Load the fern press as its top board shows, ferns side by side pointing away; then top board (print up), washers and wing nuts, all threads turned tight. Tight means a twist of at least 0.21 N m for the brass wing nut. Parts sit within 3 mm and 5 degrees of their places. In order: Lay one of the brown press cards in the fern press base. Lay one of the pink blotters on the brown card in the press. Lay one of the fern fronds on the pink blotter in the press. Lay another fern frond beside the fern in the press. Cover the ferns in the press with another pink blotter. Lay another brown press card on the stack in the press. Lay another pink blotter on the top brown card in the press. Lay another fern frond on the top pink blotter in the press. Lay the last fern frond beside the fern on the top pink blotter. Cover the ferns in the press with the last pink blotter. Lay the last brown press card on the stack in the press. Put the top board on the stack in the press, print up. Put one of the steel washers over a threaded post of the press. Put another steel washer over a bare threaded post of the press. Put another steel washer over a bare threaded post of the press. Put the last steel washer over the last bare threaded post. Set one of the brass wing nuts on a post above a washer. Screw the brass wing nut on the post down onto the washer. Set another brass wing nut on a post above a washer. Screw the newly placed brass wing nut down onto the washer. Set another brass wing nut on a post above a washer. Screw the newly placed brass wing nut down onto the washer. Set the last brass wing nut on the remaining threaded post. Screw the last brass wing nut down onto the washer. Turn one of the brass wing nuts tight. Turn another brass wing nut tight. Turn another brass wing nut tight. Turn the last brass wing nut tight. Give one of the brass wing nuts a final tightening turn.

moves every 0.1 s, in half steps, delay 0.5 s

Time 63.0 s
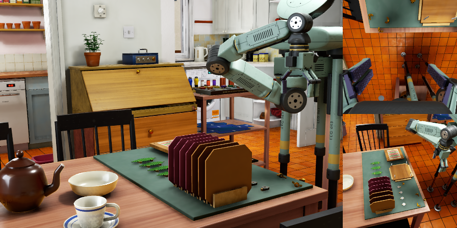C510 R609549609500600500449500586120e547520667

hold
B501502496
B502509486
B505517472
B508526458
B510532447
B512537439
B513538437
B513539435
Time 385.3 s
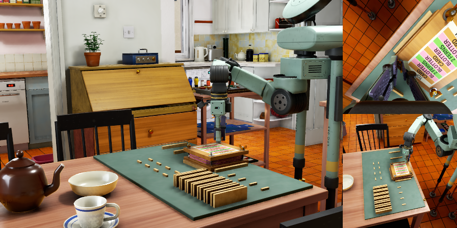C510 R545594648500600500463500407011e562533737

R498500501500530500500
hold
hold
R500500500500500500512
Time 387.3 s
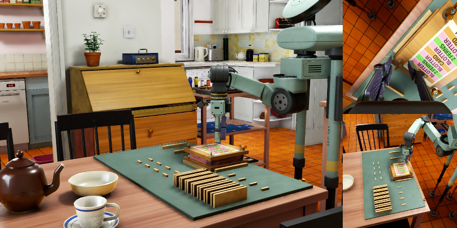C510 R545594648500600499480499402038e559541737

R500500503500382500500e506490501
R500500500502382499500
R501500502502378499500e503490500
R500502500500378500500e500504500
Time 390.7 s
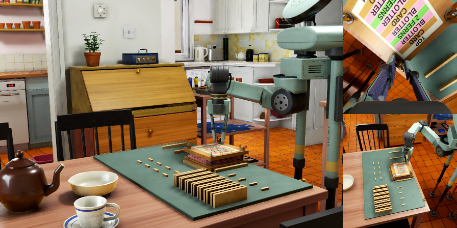C510 R545594648500600500403500526021e555552736

R501500502500622500500
R500500500500622500500
R502500499500622500500e516462499
R502500499500620500500e511476502
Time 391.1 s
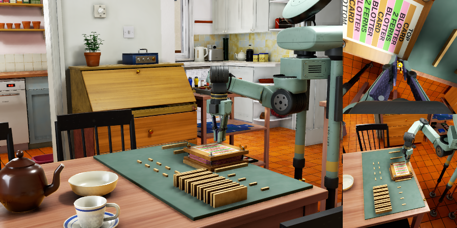C510 R545594648500600500429500570012e557546737

R502500499498620501500e506492501
R500500500498620501500e504496502
R500500500498620501500e498506501
R499500498498622501500e501500502
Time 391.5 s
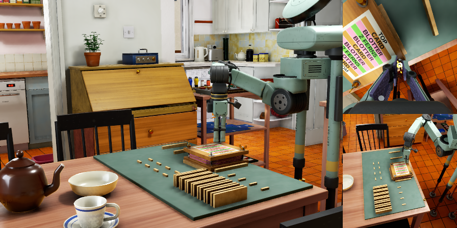C510 R545594648500600500505500600011e561535737

R499500498498620501500e498506501
R499500498498620501500e500504500
R499500498498622501500e500502500
R499500498498620501500e503496500
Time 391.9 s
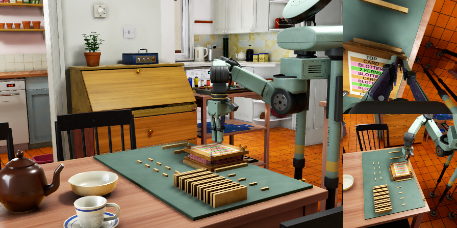C510 R545594648500600500578500562011e562532737

R499500498498620501500e503496500
R497500500501620502500e498504501
R497500500501618502500e500498500
R497500500500622500500e498506501
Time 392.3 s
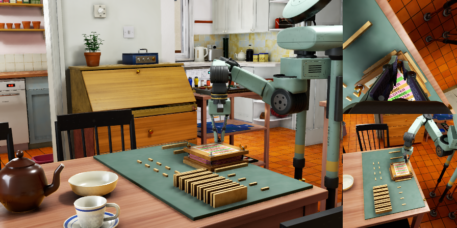C510 R545594648501600500599499483011e562533737

R497500500500622500500e504490499
R498500501501622502500e500498500
R498500501501618502500e500498500
R498500501500622500500e498504501
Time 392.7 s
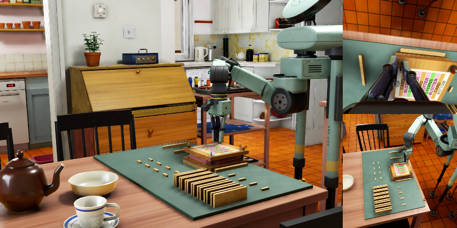C510 R545594648501600500553500415011e562532737

R498500501500620500500
R498500501500622500500e520456493
R500500503500612500500e518462495
R500500503500574500500
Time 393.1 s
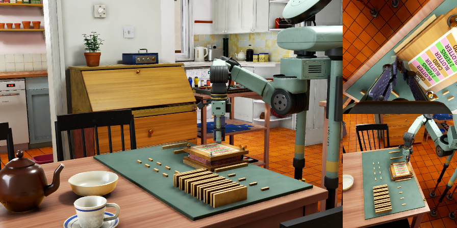C510 R545594648500600500472500404011e562532737

R501500502500530500500e502498499
R500500500500506500500
hold
hold
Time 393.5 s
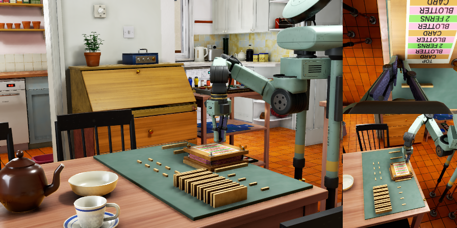C510 R545594648500600500410500457011e564528736

R500500503500500500512
hold
hold
hold
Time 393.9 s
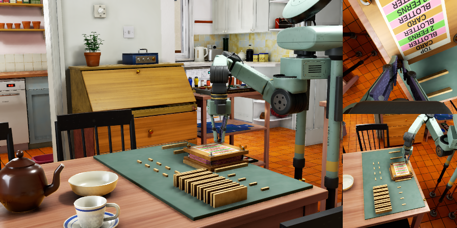C510 R545594648500600500401500490011e565526736

R500500497500492500515
R500500497500452500500
R500500500500408500500
R500500500500386500500e475558506
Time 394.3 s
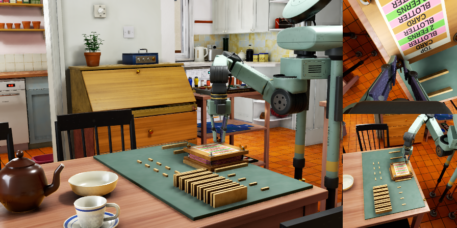C510 R545594648500600500401500490019e565526736

R500500500500380500500
R502500499501382502500
R500500500501382502500e476556497
R502500499502380499500
